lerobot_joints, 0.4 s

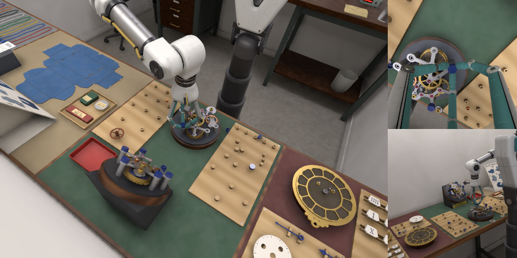R joints 82 35 -105 107 -103 73 -20, 401 -59 937, -1 1 -100, 9 -100 -1, 14, tips 0 -14 199, 12 7 199, -12 7 199. Torso joints 506. Camera 827 175 1547, -56 -25 -79, -50 86 8
{"j1.pos": 81.5, "j2.pos": 34.5, "j3.pos": -104.9, "j4.pos": 107.4, "j5.pos": -102.9, "j6.pos": 73.4, "j7.pos": -19.6, "grip.pos": 8, "thumb_x.pos": 0.0, "thumb_y.pos": -13.8, "thumb_z.pos": 198.8, "index_x.pos": 11.7, "index_y.pos": 7.2, "index_z.pos": 199.1, "middle_x.pos": -11.5, "middle_y.pos": 6.9, "middle_z.pos": 199.4, "t1.pos": 505.7}

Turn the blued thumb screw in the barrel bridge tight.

{"j1.pos": 77.6, "j2.pos": 35.1, "j3.pos": -100.0, "j4.pos": 107.4, "j5.pos": -105.1, "j6.pos": 77.1, "j7.pos": 38.3, "grip.pos": 0, "thumb_x.pos": 0.0, "thumb_y.pos": 3.4, "thumb_z.pos": 191.7, "index_x.pos": -12.2, "index_y.pos": -6.7, "index_z.pos": 188.1, "middle_x.pos": 12.6, "middle_y.pos": -8.0, "middle_z.pos": 187.3, "t1.pos": 506.3}
